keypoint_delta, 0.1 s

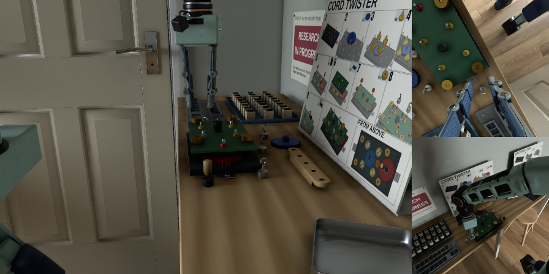R -17 170 834, 0 100 1, -98 0 18, 34. Base. Camera 261, -1 30 95, 100 2 0

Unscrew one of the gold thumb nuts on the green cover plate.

R493501473500500496502500506 B500500500
